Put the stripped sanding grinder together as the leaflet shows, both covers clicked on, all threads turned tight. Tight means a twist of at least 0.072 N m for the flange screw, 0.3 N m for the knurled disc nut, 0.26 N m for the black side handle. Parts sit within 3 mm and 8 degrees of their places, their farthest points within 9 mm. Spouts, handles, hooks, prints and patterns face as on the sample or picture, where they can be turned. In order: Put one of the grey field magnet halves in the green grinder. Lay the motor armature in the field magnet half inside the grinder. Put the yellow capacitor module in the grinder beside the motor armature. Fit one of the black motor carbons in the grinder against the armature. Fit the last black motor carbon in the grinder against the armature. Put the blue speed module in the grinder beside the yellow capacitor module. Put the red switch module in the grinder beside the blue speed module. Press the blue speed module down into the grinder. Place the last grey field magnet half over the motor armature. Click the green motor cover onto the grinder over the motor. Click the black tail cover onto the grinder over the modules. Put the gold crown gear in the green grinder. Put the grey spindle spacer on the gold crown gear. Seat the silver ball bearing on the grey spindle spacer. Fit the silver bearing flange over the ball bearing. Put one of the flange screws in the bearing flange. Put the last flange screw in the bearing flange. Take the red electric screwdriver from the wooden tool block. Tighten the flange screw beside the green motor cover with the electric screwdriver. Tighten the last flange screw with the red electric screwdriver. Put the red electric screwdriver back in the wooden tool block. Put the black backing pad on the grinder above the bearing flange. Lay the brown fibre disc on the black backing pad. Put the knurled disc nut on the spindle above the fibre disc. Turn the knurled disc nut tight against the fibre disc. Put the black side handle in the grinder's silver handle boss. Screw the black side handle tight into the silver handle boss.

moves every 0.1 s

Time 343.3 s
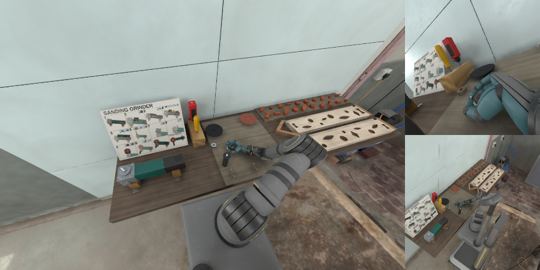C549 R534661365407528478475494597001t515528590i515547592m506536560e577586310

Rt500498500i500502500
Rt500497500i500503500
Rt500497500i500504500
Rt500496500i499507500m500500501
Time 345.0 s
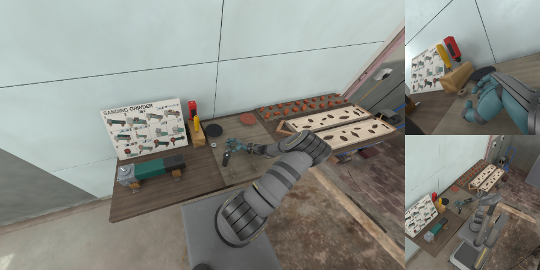C549 R534658365410538479475494597009t514524590i514556592m506536562e575580309

R501493498506502475500
R501495498505502474500
R500495497505502474500e477464483
R500495498505502474500
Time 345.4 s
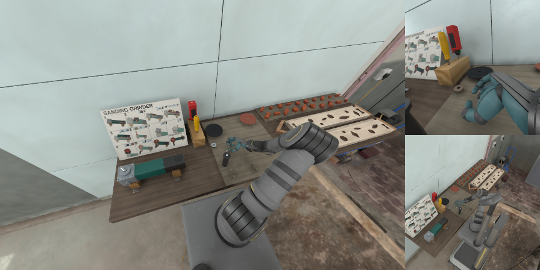C549 R535657364423562484476495597009t514524590i514556592m506536562e568569305

R500495498505502474500
R500495498505502473500
R499496497505502473500
R499496497505502473500
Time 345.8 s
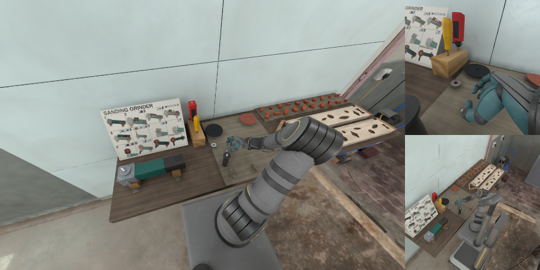C549 R536656363443581489477497597009t514524590i514556592m506536562e560559299

R499496497505502473500
R500496498505502473500
R499496498505502473500
R499497498505502473500
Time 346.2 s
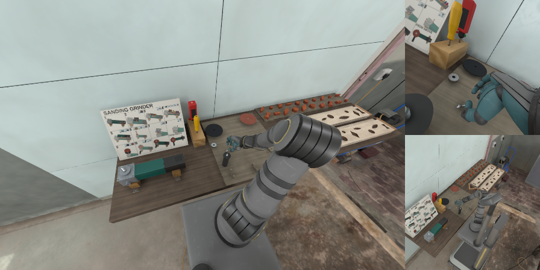C549 R536656363467594495479498598009t514524590i514556592m506536562e550552294

R499497498505502473500
R499497498504502473500
R499496498504502474500
R499497498503502476500
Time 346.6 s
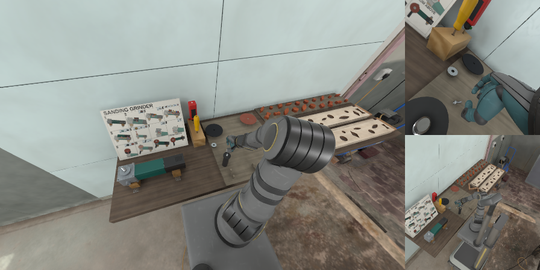C549 R537655363495600500480499598009t514524590i514556592m506536562e541548289

R500498498503502479500
R499500498502501482500
R499501498502501486500
R499502498501500490500
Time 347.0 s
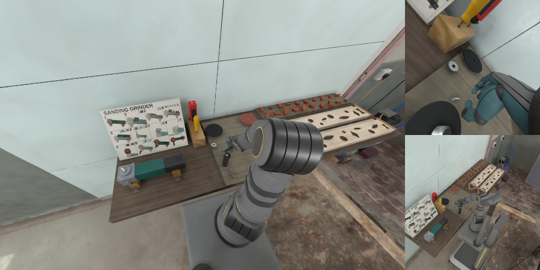C549 R537655362513599503482499598009t514524590i514556592m506536562e534547287

R500501499
R501500500500500497500
hold
hold
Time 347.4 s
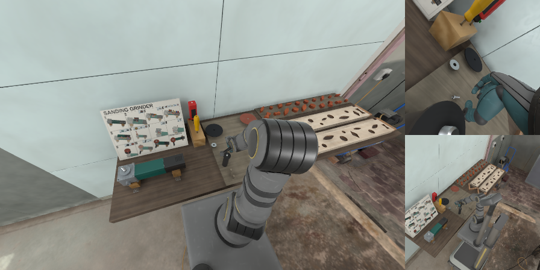C549 R538655362517599503482500598009t514524590i514556592m506536562e532547287

R500500501
hold
hold
hold
hold
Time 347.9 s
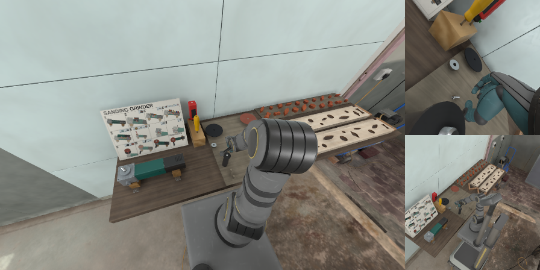C549 R538655362517599503482500598009t514524590i514556592m506536562e532547287

R500500501500497500500t500501500i500499499
R500501501500492501500
R500504501500486501500i500499500
R499507502499481502500
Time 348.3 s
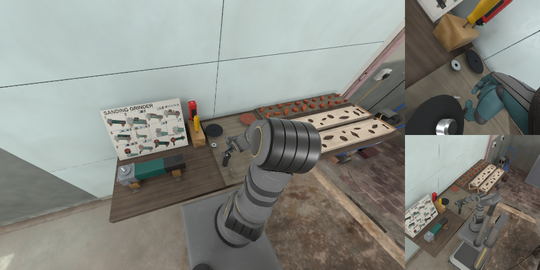C549 R538655362516599505474500596008t515525590i515555591m506536562e534547288

R498508502499477503500e528506509
R498508502498474503500e529507510
R499508502498473503500
R499508502498473503500
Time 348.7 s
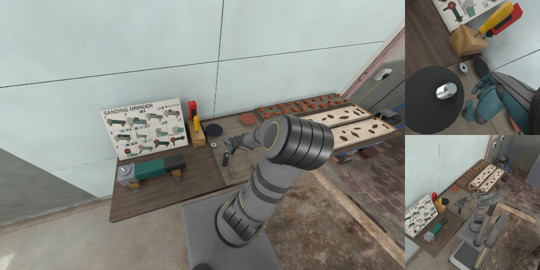C549 R537658363512599507450500586008t515525590i515555592m506536562e542549291

R499509501498473502500
R499509501498473502500
R499508501498474502500
R500508501498477502500
